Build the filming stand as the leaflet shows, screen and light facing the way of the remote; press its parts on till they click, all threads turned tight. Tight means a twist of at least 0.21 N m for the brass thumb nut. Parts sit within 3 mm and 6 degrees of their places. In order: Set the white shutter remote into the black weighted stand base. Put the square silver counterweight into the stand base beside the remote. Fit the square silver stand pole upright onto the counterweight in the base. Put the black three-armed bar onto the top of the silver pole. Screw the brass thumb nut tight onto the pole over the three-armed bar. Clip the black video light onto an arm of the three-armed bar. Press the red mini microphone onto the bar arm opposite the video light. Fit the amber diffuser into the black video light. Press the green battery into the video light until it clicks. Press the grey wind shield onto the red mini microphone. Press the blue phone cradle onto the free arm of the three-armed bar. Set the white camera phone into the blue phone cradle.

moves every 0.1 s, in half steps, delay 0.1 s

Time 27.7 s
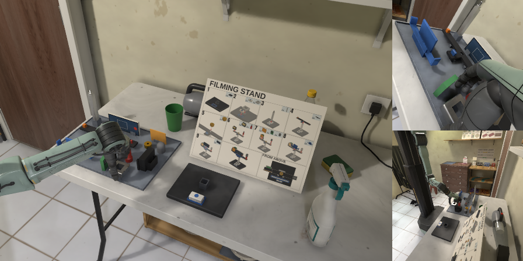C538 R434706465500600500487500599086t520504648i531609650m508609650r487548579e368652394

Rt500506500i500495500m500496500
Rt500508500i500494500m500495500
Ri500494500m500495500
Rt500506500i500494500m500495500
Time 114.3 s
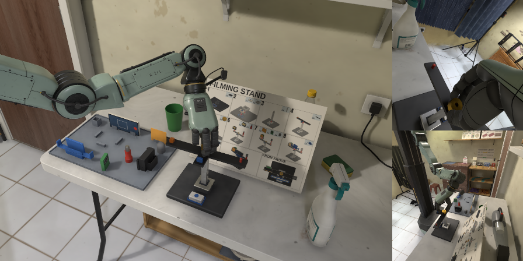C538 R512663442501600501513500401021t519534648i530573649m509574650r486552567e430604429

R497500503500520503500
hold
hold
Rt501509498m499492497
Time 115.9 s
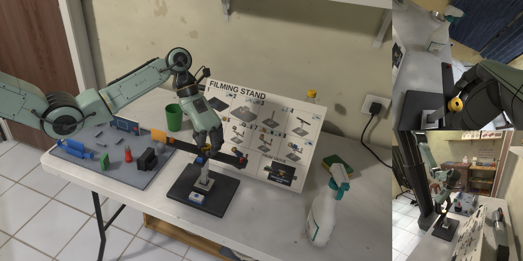C538 R512662443499600500569501427034t520530648i531583650m508583650r487548577e416625421

R499502499501426499500
R500502500500426500500r500500501
R501500499500426500500r500500501
R501500499501428499500
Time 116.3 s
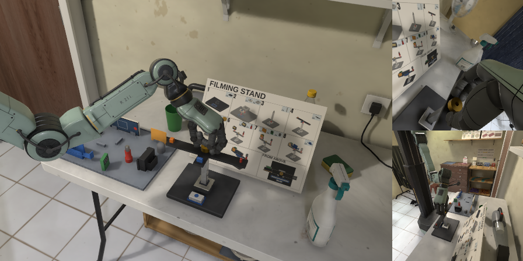C538 R512662443499600499597501477034t520530648i531582650m508583650r487548579e408634411

R500502500503428500500
R500502500503428500500
R501500499503430500500
R500500497501430501500
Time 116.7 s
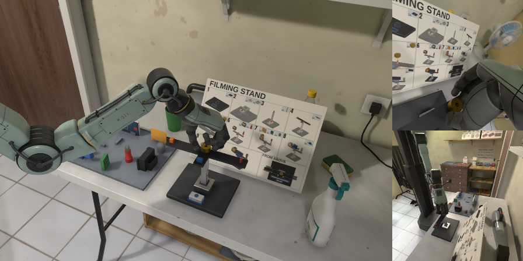C538 R512662443500600499595500531034t520530648i531582650m508583650r487548580e408636404

R501502499501430501500
R500502500503430503500
R500500500503428503500
R500500500501428501500
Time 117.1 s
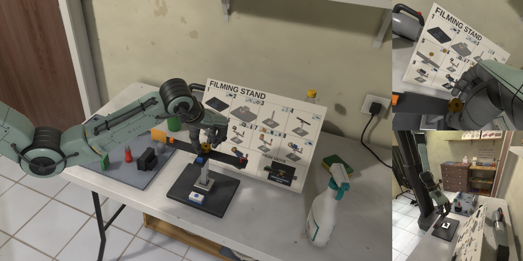C538 R512663443500600499564501577034t520530648i531582650m508583650r487548580e416631399

R501500499501428501500
R500500497500428503500
R499498499500430503500
R500498500503438503500
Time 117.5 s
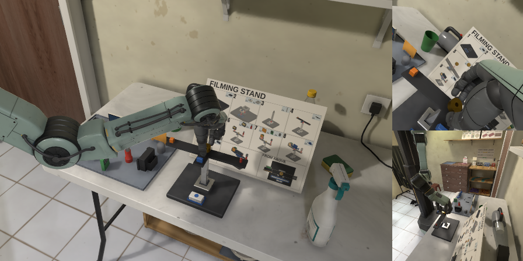C538 R512663442501600499514501599034t520530648i531582650m508582650r487548580e429620398

R500498500501448501500
R500498500499456501500
R500498500499458501500
R500498500501462501500
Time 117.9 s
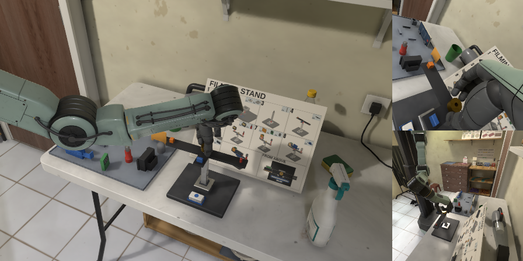C538 R512663442500600499477501597034t520530648i531582650m508582650r487548580e439606400

R500498500501478501500
hold
hold
hold
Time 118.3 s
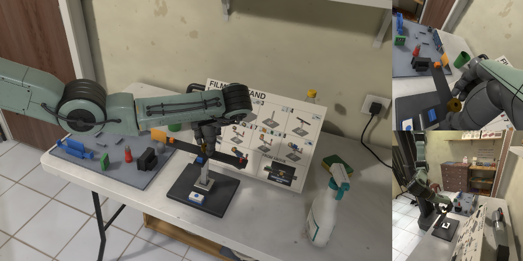C538 R512662442500600500468500595034t520530648i531582650m508582650r487548580e442601401

R499502499t500502500i500498500m500498500
Rt500504500i500495500m500495500
Rt500504500m500495500
R500500500t500504500i500495500m500495500
